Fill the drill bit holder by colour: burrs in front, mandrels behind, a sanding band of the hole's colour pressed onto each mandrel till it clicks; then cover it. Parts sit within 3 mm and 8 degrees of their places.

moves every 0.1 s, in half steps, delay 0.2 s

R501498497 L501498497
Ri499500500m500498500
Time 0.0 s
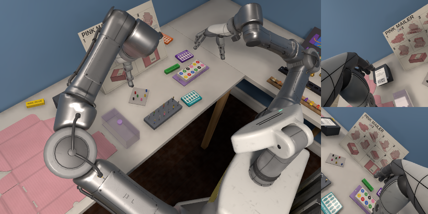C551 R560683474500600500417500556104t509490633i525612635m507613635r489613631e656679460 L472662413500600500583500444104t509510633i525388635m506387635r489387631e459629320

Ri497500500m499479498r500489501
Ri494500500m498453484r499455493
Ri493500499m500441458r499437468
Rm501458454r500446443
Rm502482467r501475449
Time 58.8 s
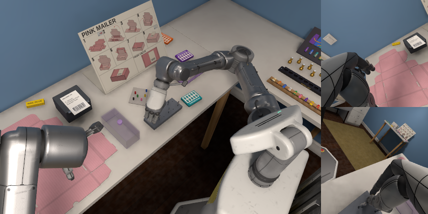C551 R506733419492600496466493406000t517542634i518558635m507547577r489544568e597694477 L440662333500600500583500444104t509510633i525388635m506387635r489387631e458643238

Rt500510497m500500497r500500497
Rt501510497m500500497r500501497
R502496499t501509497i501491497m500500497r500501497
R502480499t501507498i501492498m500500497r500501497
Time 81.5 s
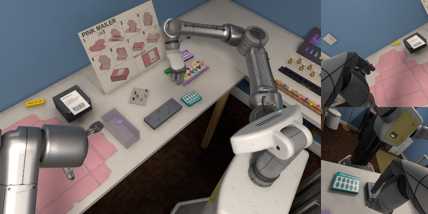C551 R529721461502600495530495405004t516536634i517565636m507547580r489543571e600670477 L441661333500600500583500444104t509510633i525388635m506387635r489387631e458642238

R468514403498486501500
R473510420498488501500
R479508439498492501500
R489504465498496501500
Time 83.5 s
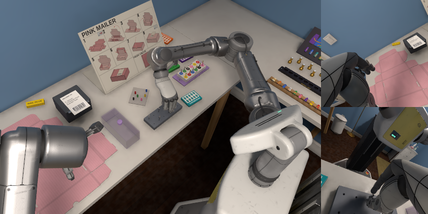C551 R522733436503599488542488410002t516537634i517564636m507547580r489543571e591678477 L441661333500600500583500444104t509510633i525388635m506387635r489387631e458643238

hold
Rt500504498i501494498
Rt501509497i502491497m500500497r500500498
Rt501512496i502488496r500500497
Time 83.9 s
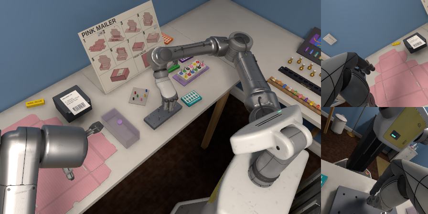C551 R522733436503599488542488410000t517540635i518559636m507547580r489543571e591678477 L440662333500600500583500444104t509510633i525388635m506387635r489387631e458643238

Rt501512496m500500496r500500497
R501496497t501510497i501489496m500500497r500500497
R502482499t501508497i502491496m500500497r500500497
R503466501t501507498i502492497m500500497r500500497
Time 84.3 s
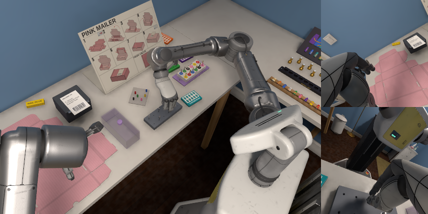C551 R522733436503599488542488410000t517541634i518558636m507547576r489544568e590678477 L440662333500600500583500444104t509510633i525388635m506387635r489387631e458643238

R506446513500504500500i501493498m500500497r500501497
R511438530502508499500m500500497r500501497
R522444558502510499500t501506498m500500497
R532460582504512498500i501493497m500501498r500501498e539474500
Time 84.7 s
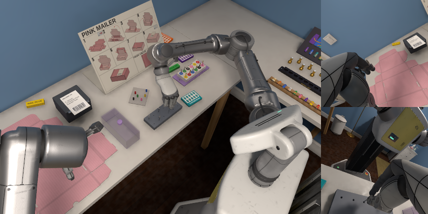C551 R522725437502599488541488409000t517541634i518558636m507547573r489544564e593673477 L440662333500600500583500444104t509510633i525388635m506387635r489387631e458643238

R537470597503512497500r500501499e537476499
R538474599503512497500i501494498r500501500
R538478599504512498500i501495498
R538480599504512498500m500500501r500500501
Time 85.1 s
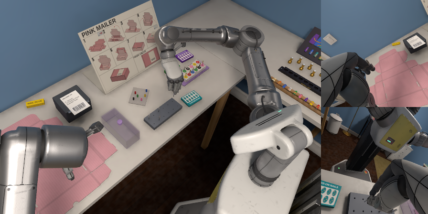C551 R529717454503599489533489406000t517540634i518558635m507548570r489545562e601668477 L441661333500600500583500444104t509510633i525388635m506387635r489387631e458642237

R539484601504512498500t501505499i501494498
R538490599505512498500e506494499
R539494601505512498500e500496500
R537496602505512498500e491494500
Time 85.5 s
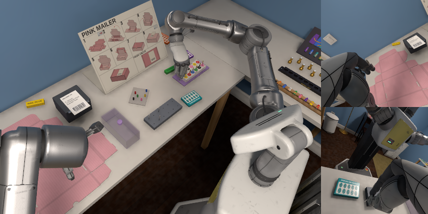C551 R536714475502599490524490404000t517540634i518558636m507548571r489546563e606667476 L441661333500600500583500444104t509510633i525388635m506387635r489387631e458642237

R536500600505512496500e479482498
R534506596505512496500e468468497
R529528575505510498500e471482500
R520550550506510499500e482510504
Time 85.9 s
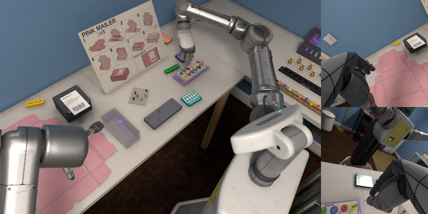C551 R544713495503600491515491402000t517540634i518558636m507548571r489545563e604663476 L441661333500600500583500444104t509510633i525388635m506387635r489387631e458642237

R511558524e489524505
R504548509504504498500e494518501
R499526498
hold
